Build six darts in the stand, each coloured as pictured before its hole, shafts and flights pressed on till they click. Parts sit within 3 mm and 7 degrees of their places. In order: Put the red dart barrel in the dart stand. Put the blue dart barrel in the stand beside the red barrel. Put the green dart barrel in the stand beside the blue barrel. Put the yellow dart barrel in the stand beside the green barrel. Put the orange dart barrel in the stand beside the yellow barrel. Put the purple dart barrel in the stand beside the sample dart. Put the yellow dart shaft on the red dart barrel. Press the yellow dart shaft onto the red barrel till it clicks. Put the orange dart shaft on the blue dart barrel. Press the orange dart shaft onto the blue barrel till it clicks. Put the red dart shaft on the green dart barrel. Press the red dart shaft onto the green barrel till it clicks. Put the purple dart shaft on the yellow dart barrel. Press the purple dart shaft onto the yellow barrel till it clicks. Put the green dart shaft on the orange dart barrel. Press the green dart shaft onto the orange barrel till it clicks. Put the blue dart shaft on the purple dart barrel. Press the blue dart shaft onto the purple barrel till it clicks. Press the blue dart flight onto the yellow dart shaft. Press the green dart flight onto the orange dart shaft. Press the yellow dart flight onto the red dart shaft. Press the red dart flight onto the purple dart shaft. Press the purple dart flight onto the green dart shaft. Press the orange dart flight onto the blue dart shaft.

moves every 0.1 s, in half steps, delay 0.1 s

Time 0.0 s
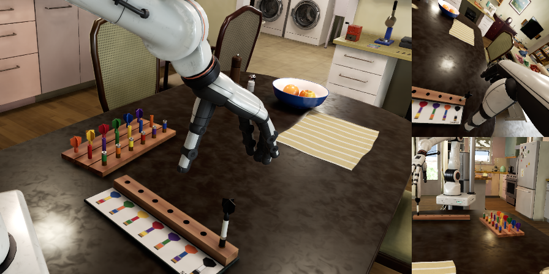C526 R513593421500600500586500551137t521485675i530648677m506649678r482650673l460647646e391498377

hold
Ri499500500m500498500
Ri497500500m500473498r500485502l500497502
Ri494500500m501437479r501441491l502469509
Ri493500499m502422446r502416458l509424494
Rm503443439r503428424l511413455
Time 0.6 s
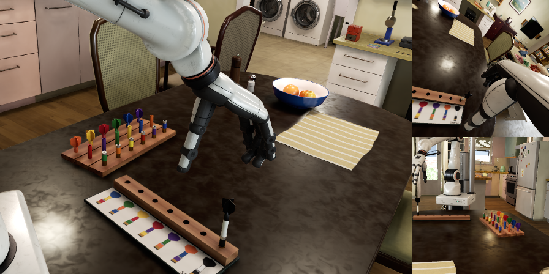C526 R513593421500600500586500551119t521485675i525648677m506602667r483610671l461628653e391498377

Rm502476455r501466433l506444432
Rm501495482r501493464l502483451
R500500500m500498491r501500491l501500480
Ri499501500m500500494r501500497l501501493
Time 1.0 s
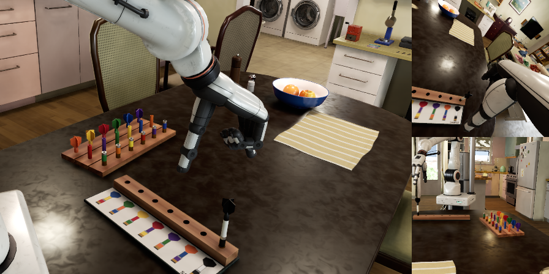C526 R513593421500600500586500551097t521484675i522643678m508562611r485557596l469554590e391498377

R498494504t500506501i499496500m500500495l501501494
R492484512t500511501i500490500
R484486533499498498500t500513501i500488500
R475498556496498498500t500513500i500489500
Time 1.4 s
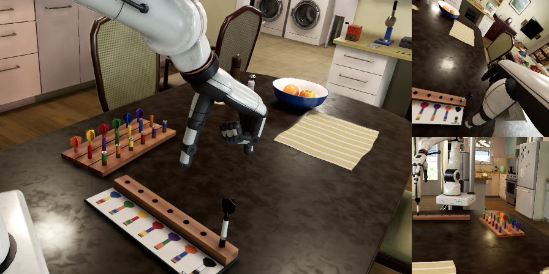C526 R511591425500600499585500552082t522495677i522633678m508562606r486557594l470555585e390499376

R467510577496498498500t500513500i500488500
R460520588497496497500t500513500i500488500
R457526594496494495500t500513500i500489500
R458528595496496495500t500512500i500488500
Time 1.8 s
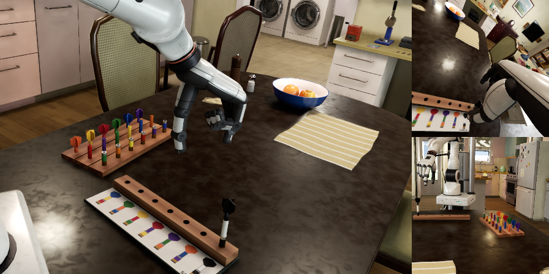C526 R505594441502600496584501554062t522509677i521621678m508562606r486557594l470555585e391499374

R458530595497496497500t500511500i500488500
R458528595499496498500t500510500i500488500
R457530596499496498500t500510500i500488500
R457530596497496497500t500509500i500495500
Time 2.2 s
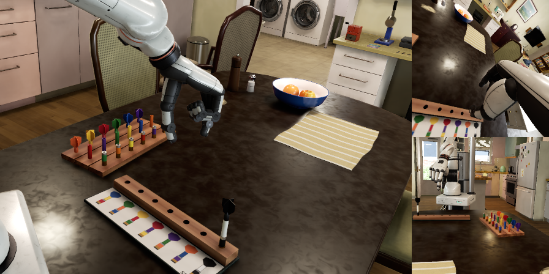C526 R494601464505599491583501557038t522524677i522605678m509562605r486557594l470555585e401497377

R457530596497496497500t500510500i500494500
R458528595499496498500t500505499i500492498m500500499r500501499
R458530592499496498500t502522495i503472493m500500496r500501497l500501497
R458528592499496498500t500502500i499500500m500500501r500501500l500501500
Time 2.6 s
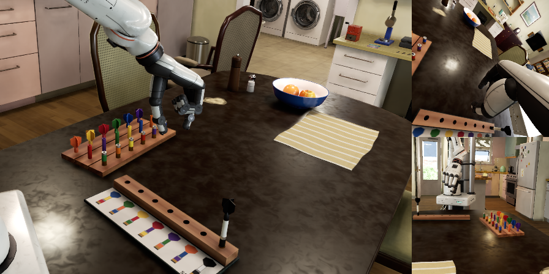C526 R486607483508599488581501559026t522533676i522597677m509562605r486557593l470555584e408498386

R457530596497496497500t501512498i501491498m500500499r500500499l500500499
R457528594497496497500t499491503i498515504m500500503r500500502l501500502
R457528591499496496500m500500501
R458528592499496496500
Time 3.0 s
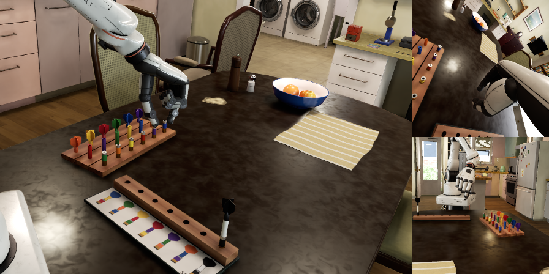C526 R476614506511598485579501561021t522537676i522596678m509562605r486557593l470556584e414502406

R458528595497494497500
R460528594499494498500
R458528592499496498500
R457530591499496496500
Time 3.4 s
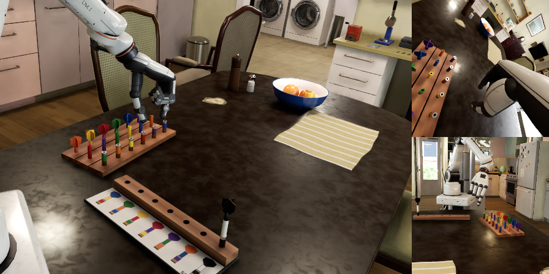C526 R468620525513598482577501563025t521534677i522599679m509562606r486557594l470556585e415507420

R462530584499496496500
R467532572500496497500
R475532554500496497500
R485530532
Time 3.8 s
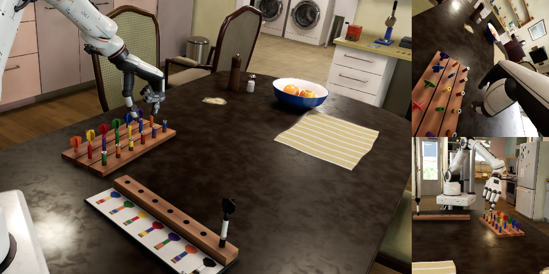C526 R460627543516597480576501565025t522534677i522599679m509562606r486557594l470556585e413518436

R492524515
R498514504
R502506499
hold
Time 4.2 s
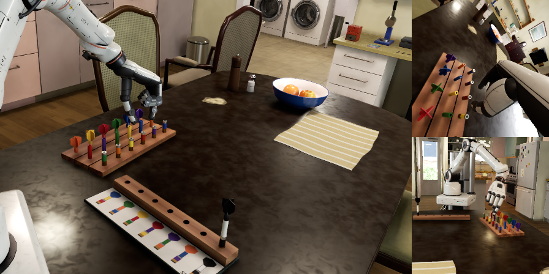C526 R459633547517597480575500566025t522534677i522599679m509562606r486557594l470556585e413522442

R500496497500500500500
hold
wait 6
R499496496
hold
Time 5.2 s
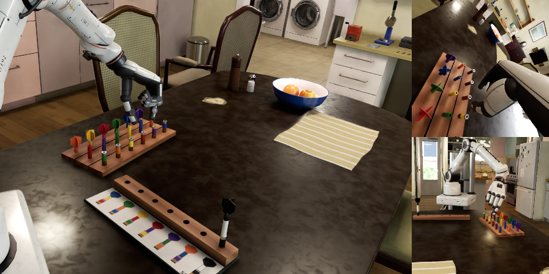C526 R459632546517597480575500566025t522534677i522599679m509562606r486557594l470556585e413522442

R499496496
hold
hold
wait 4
R503508497t500507500i500493500
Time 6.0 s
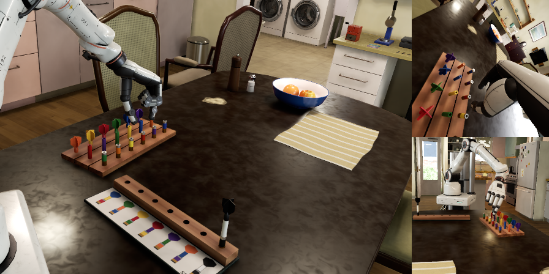C526 R459632546517597480575500566025t522534677i522599679m509562606r486557594l470556585e413522441

R505522496501500502500
R506536495500500503500t500507500i500493500
R503540495t500505500i500493500
R500542497t499505500i500493500
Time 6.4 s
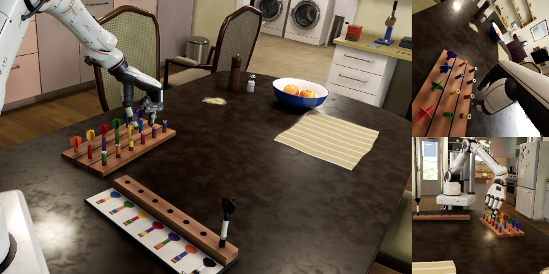C526 R460638546516597480575501566015t522541677i522592679m509562605r486557594l470556585e414524443

R500536497t499505500i500492500
R500526497t500505499i501492499
R499516498t500505500i501492500
R499504498t500505500i501493500
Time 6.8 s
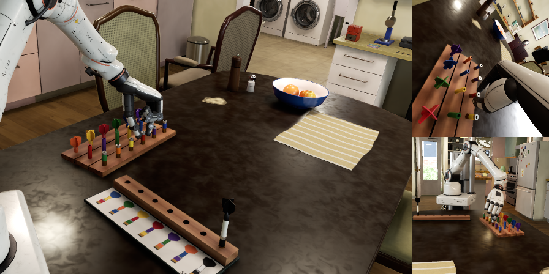C526 R460646546516597480575501566004t521547677i523582678m509562605r486557594l470556585e414527446

Ri500496500
Rt501503499i501496498m500500499r500500499l500500499
Rt501506497i501492496m500500496r500500496l500500496
Rt501507497m500499495l501500496
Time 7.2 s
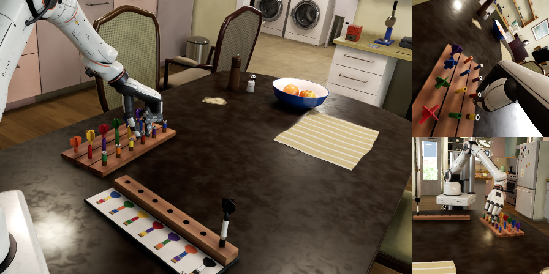C526 R460646546516597480575501566001t521548677i523579679m509562605r486557593l470556584e414527446

Rt501509498i501491498m500500495r500500496l501501496
Ri501492498m500500495r500500496l501501496
Rm500500496r500500496
Rm500500496r500501496l500501497
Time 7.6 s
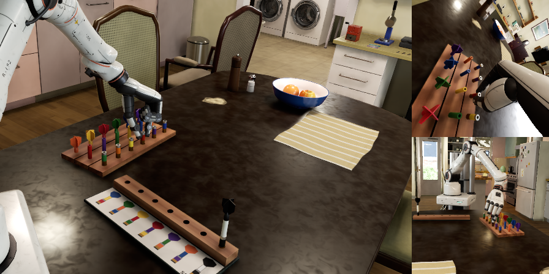C526 R460646546516597480575501566000t521549677i523579679m509562598r486557588l470557579e414527446

R500494497m500500496r500501496l500501497
R500486497
R499470493m500500496r500501496l500501497
R498456483m500500496l500501497
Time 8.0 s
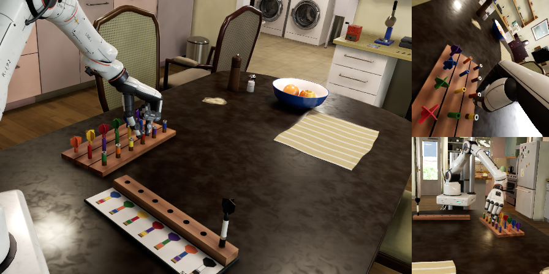C526 R460644545516597480575501566000t521549677i523578678m509562594r486558583l470558575e414527446

R499456456
R498462428m500501497r499502498l500501498
R499470411500500500500
R499476402
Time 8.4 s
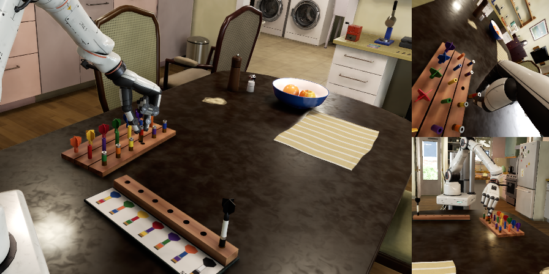C526 R460635532516597481575500566001t521549677i523578678m509563590r486560580l469559572e413515433

R500482399
R498484401499500498500
R498484398
R498484398
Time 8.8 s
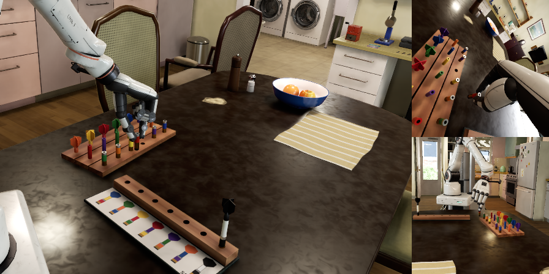C526 R459632510517597482575499566001t521549677i523578678m509563590r486560580l469560572e411505415

R500484399
R500486399
R499494408
R499502423
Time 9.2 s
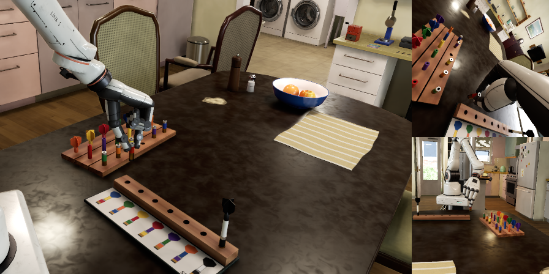C526 R459629491517597482575499566001t521549677i523578678m509563590r486560580l469560572e409500402

R499512445
R501518465
R500518482499500498500
R500510494
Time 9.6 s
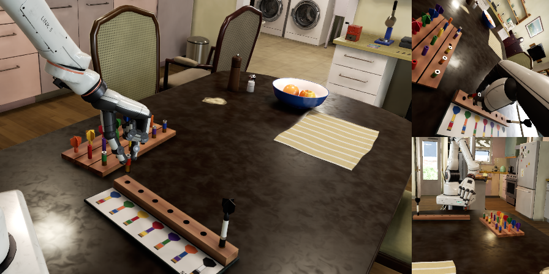C526 R459632480517597481575500566001t521549677i523578678m509563590r486560580l469560572e408498393

R500504497
R502500499
hold
hold
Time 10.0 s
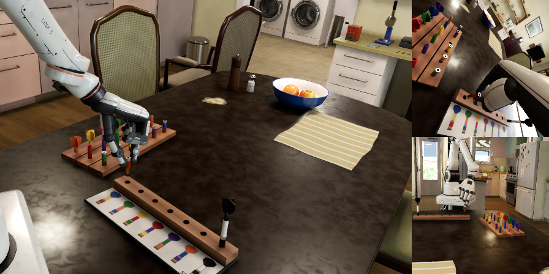C526 R459633480518597481575499566001t521549677i523578678m509563590r486560580l469560572e408498394

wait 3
R500502497
R499506498
R499510498
R499510498
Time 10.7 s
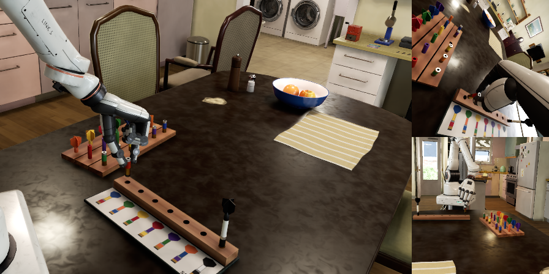C526 R459634480518597481575499566001t521549677i523578678m509563590r486560580l469560572e408499395

R500510497502500499500
R499510498
R499510498
R500510497
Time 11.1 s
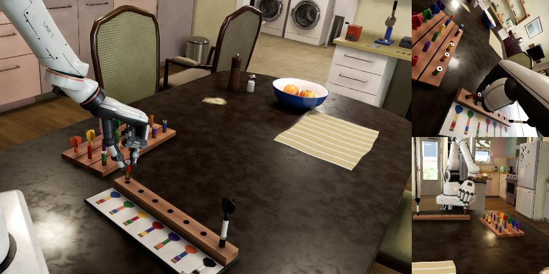C526 R458636480518597481575499566001t521549677i523578678m509563590r486560580l469560572e408499397

R500508497
R500506497
R502504499
R503506497
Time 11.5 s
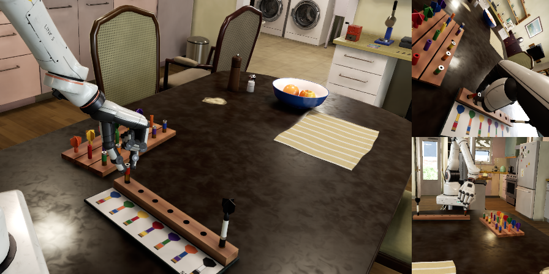C526 R458638480518597481575499566001t521549677i523578678m509563590r486560580l469560572e409499398

R502506499
R500508497
R500508497
R500508497
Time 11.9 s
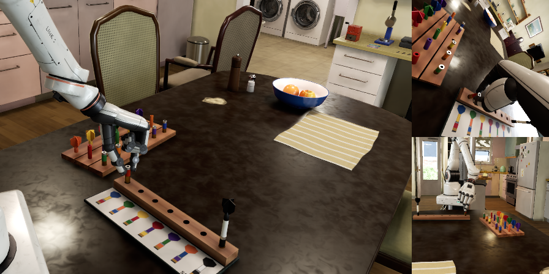C526 R458640480518597481575499566001t521549677i523578678m509563590r486560580l469560572e409500400

R502506499
R500506497
R500508497
R499508498
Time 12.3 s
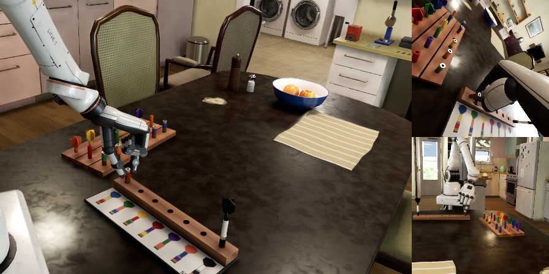C526 R459642480518597481575499566001t521549677i523578678m509563590r486560580l469560572e410500402

R500508500
R502506499
R500506497
R500506497
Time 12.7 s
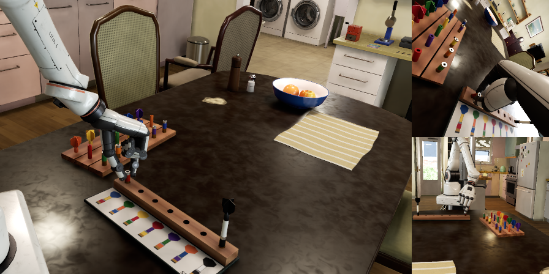C526 R458644480518597481575499566001t521549677i523578678m509563590r486560580l469560572e410501404

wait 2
Ri501494498m500501499r500501499
R500498497t500504499i500497499
Rt500499500i500501500m500499500r500499500
Rm500499501r500499500
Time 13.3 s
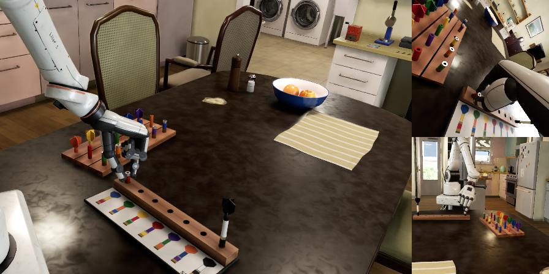C526 R458645480518597481575499566003t521548677i523580679m509563589r486560579l469560572e410501404

Rt500498500i500501500
Rt500498500i500502500
R502494499t500496500i499504500
R502484499t500492499i498512499m500501505r500497504l501498505
R500466497t500488500i498516500m500500506r500498509l500498504
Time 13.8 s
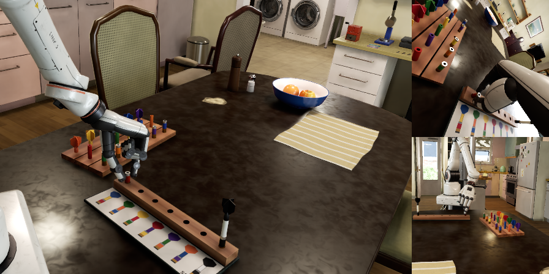C526 R459644480518597481575499566007t521545677i523582678m509563590r486560580l469560572e410501404

R501454504t500489500i499515500m500496508r500499507l501497508
R506452534t501494500m500498508r500500505l500499505
R511460567t500498500m499501505r500500503l500500505
R517474592m499502505r500500503l501500502
